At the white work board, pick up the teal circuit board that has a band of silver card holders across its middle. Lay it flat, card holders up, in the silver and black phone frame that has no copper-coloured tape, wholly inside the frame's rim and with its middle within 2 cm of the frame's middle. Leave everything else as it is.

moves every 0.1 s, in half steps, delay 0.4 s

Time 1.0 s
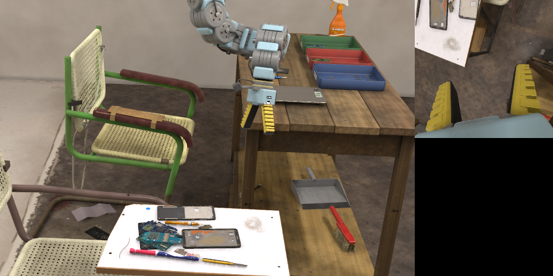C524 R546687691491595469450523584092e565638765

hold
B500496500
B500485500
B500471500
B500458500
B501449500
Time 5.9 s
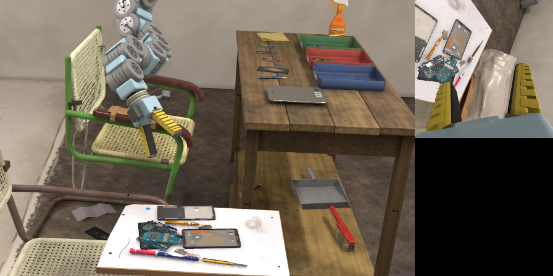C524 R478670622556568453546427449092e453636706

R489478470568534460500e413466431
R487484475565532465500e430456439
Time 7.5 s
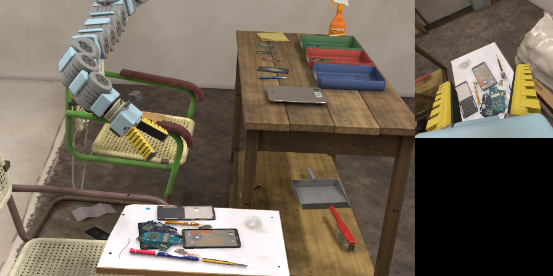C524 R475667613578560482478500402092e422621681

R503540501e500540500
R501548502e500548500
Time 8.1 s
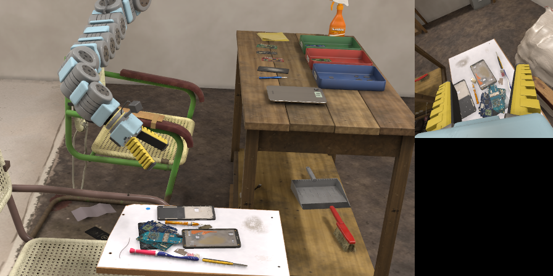C524 R475676613578560482478500402092e421630681

R498542501e498544501
R500546500e500546500
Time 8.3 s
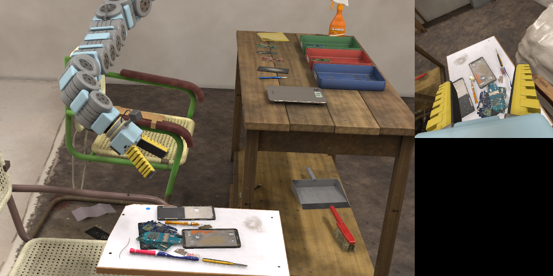C524 R476682613578560482478500402092e422635681

R500546500e500546500
R500542500e501544502
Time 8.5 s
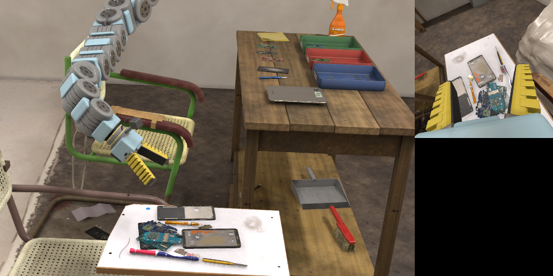C524 R475687613578560482478500402092e422639681

R500542500e500542500
R500542500e500542500
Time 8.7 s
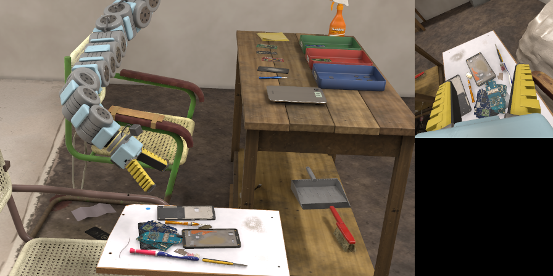C524 R475692613578560482478500402092e422645681

R500540500e500542500
R500538500e500542500
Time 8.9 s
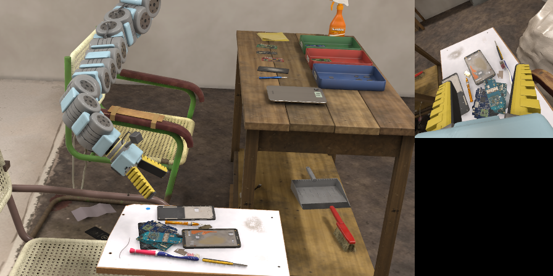C524 R475697613578560482478500402092e422649681

R500542500e500544500
R500546500e500544500
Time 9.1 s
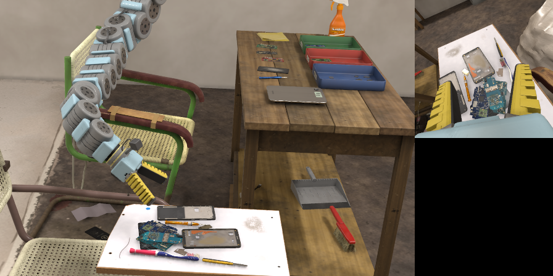C524 R476702613578560482478500402092e422654681

R500544500e500544500
R500540500e500544500
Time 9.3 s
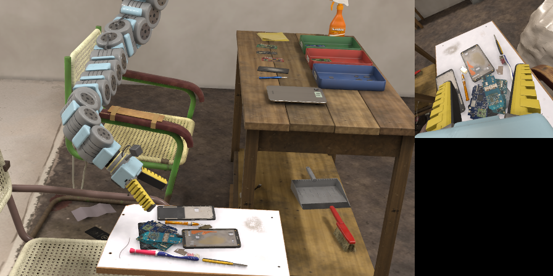C524 R476706613578560482478500402092e422659681

R500536500e499542503
R500528500e499534503
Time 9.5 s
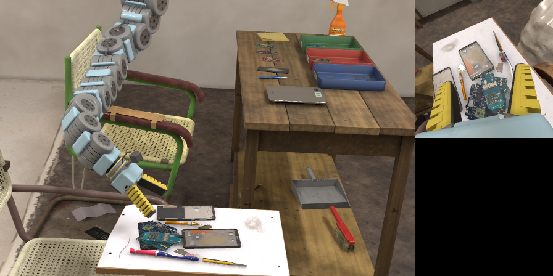C524 R475711613578560482478500402092e422664681

R500516500e500520500
hold
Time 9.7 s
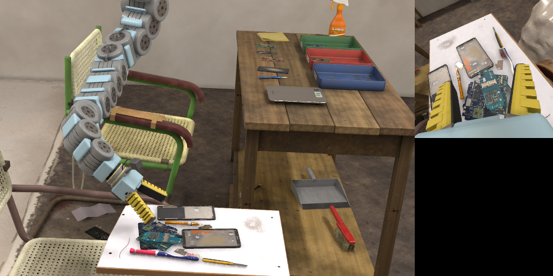C524 R476716613578560482478500402092e422669681

hold
hold
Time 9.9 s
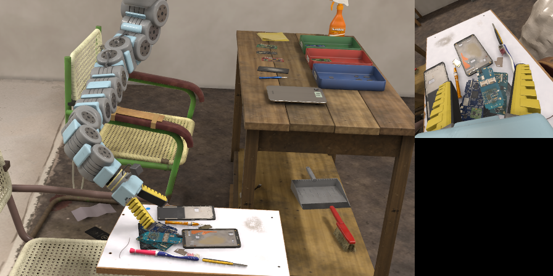C524 R475719613578560482478500402092e421673681

hold
hold
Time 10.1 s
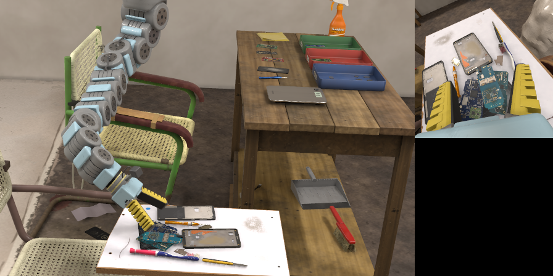C524 R475719613578560482478500402092e421673681

R514514498500500500460
R529528496500500500460
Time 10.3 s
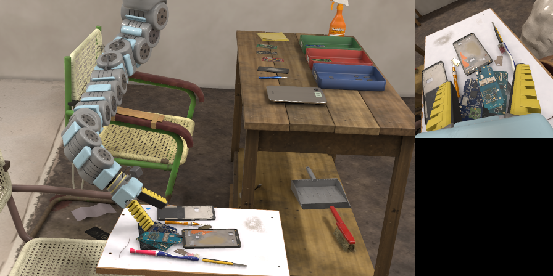C524 R475720613578560482478500402092e421673681

R544538496500500500460
R545542493500500500465
R537540495
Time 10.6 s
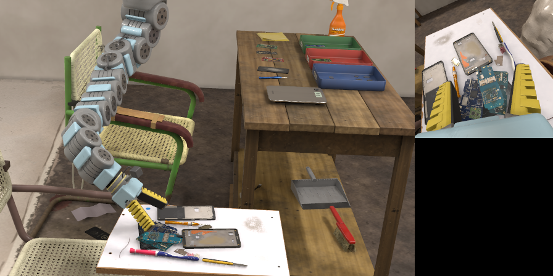C524 R476720613578560482478500402092e422673681

R528528494
R520524496499500503500
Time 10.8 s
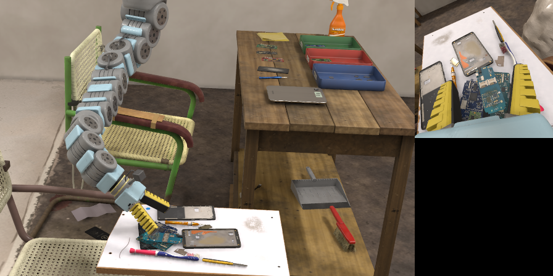C524 R480724613578560483478500402075e425674680

R514518496
R511512495
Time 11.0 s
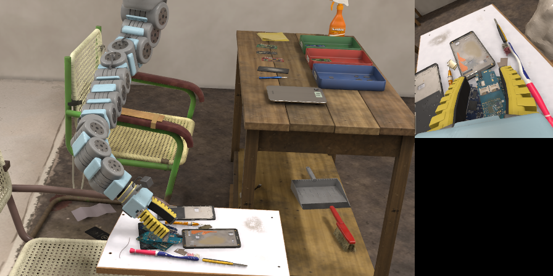C524 R485729612579560483479501402049e429674678

R507508497500500500500
hold
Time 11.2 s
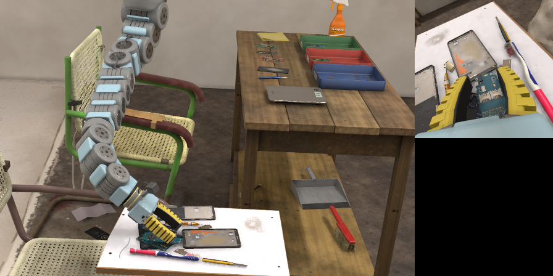C524 R488731612578560483479501402048e432674677

hold
R498504501
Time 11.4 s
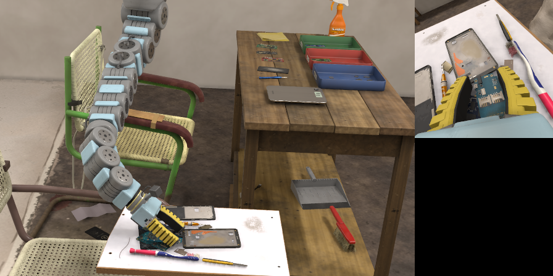C524 R489733611578560483479500402049e434675676

R500502500500500500488
R500502500
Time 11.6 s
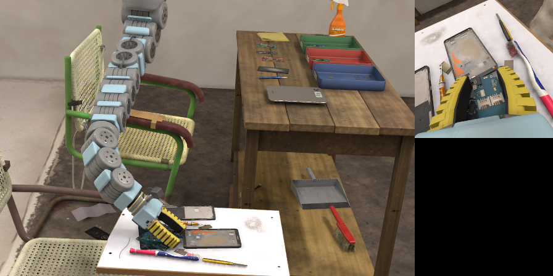C524 R490733611578560483479500402048e435674675

hold
hold
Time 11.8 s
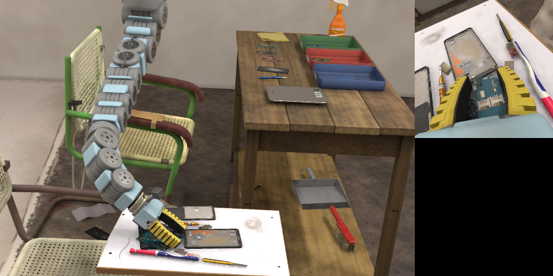C524 R490734611578560483479500402048e435674675

R501500502
R501496502500500500494
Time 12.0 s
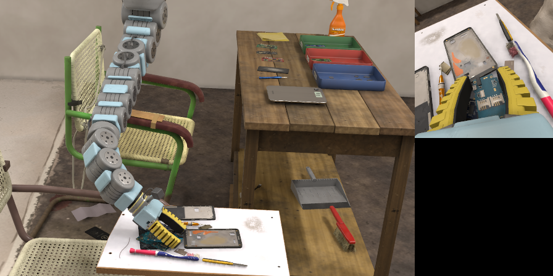C524 R490734611578560483479500402045e435674675

R500490500
R499482498
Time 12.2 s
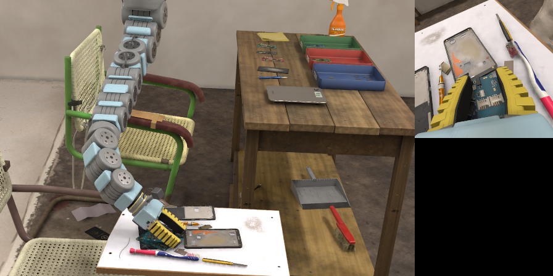C524 R490734611578560483479500402044e435674675

R499476498
R500474500500500500500
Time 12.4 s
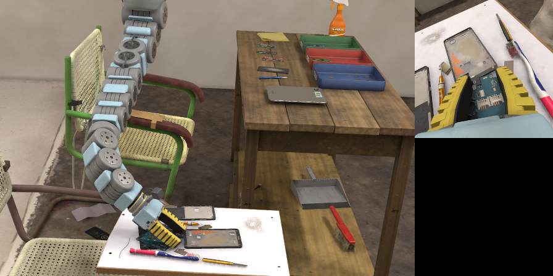C524 R490733611578560483479500402044e434674675

R499478503
R499484503
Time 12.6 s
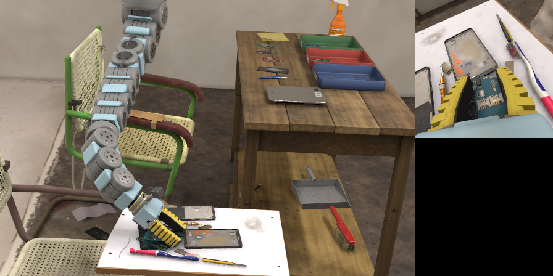C524 R490732611578560483479500402044e434673676

R501492502e498500501
hold
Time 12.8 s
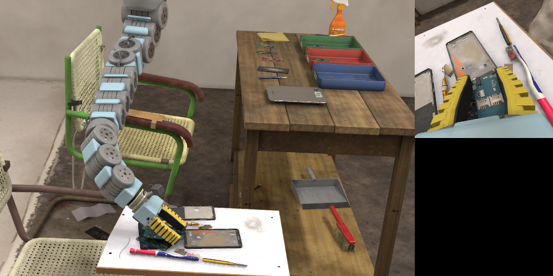C524 R490729611578560483479500402044e432671676

hold
hold
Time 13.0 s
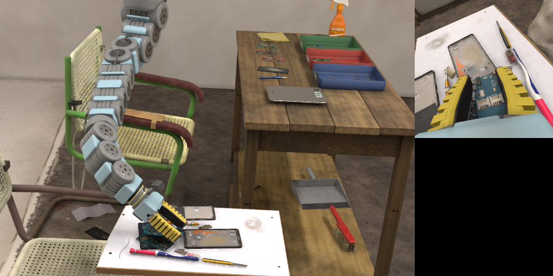C524 R490727611578560483479500402044e431669676

hold
R506498519500498500500e494524522
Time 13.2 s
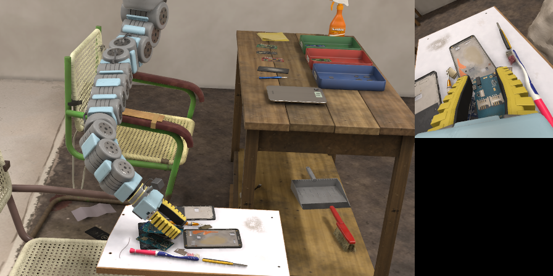C524 R490727611578560483479500402044e431670676

R515496539e491534539
R519496559501494497500e492526547
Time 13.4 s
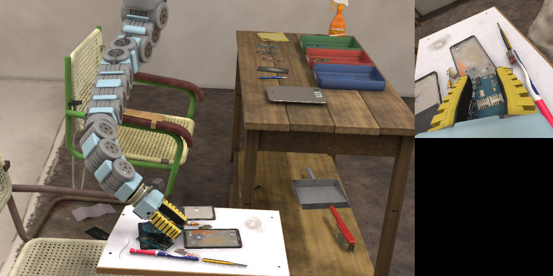C524 R490727611578560483479500402044e431670676

R524492566500490496500
R529494572500486496500
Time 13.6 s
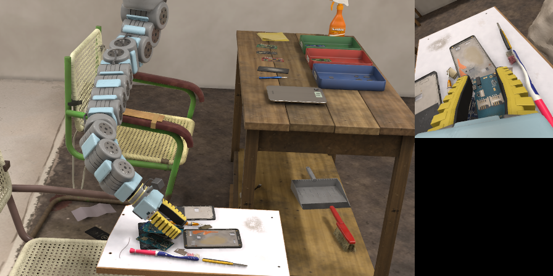C524 R490726612578560484479500402044e431671678

R533498590500480496500
R532498589498480496500
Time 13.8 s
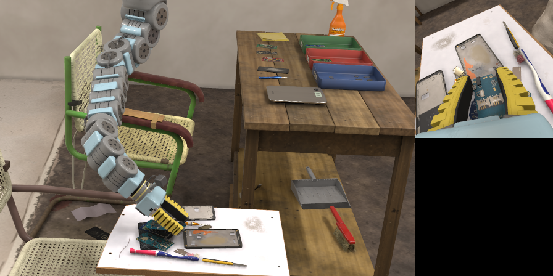C524 R493726619578560485481500402044e430674683

R522502560500486496500
R512506534501492497500
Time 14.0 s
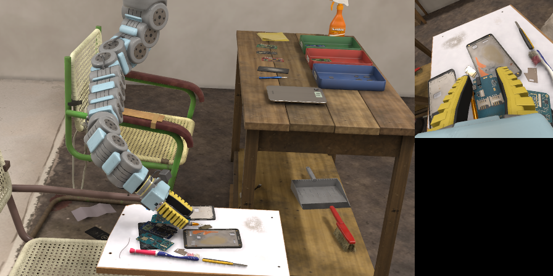C524 R496725627580559489486500401044e430675688

R510504522
R510504522500496500500
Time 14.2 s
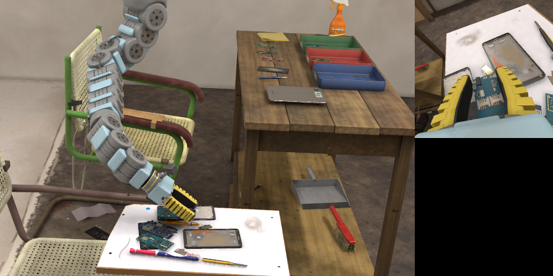C524 R500725637581558494493499400044e429674693

R513502525499494498500e495478498
R510504524e486454489
